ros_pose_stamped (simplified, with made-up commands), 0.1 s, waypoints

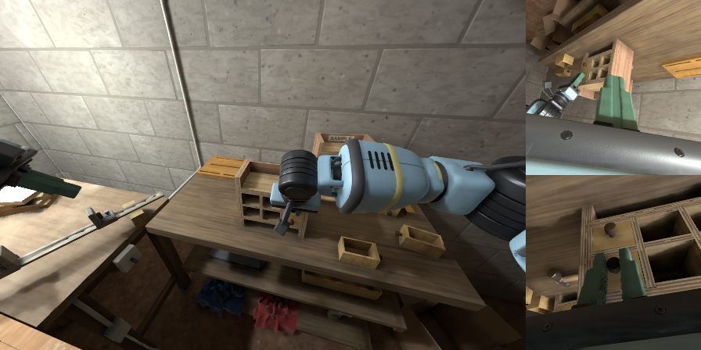R 556 -96 958, 43 -12 -90, 24 97 -1, 15. L 478 373 1105, 26 -66 -71, 93 36 0, 0. Base. Head -1 35. Camera 203 -2 1328, 82 -2 -57, -2 -100 0
right_pose: {position: {x: 0.5558, y: -0.0959, z: 0.9580}, orientation: {x: 0.118, y: 0.967, z: -0.032, w: 0.224}}
right_gripper: {position: 0.0149}
left_pose: {position: {x: 0.4780, y: 0.3732, z: 1.1055}, orientation: {x: 0.522, y: 0.763, z: -0.215, w: 0.315}}
left_gripper: {position: 0.0000}
base: {forward: 0.0000, left: 0.0000, turn_left: 0.000}
head: {pan: -0.020, tilt: 0.603}

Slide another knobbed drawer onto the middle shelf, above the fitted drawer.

right_pose: {position: {x: 0.5566, y: -0.0964, z: 0.9580}, orientation: {x: 0.120, y: 0.968, z: -0.032, w: 0.220}}
right_gripper: {position: 0.0123}
left_pose: {position: {x: 0.4777, y: 0.3731, z: 1.1052}, orientation: {x: 0.522, y: 0.763, z: -0.215, w: 0.315}}
base: {forward: 0.0004, left: 0.0002, turn_left: 0.000}
head: {pan: -0.015, tilt: 0.603}
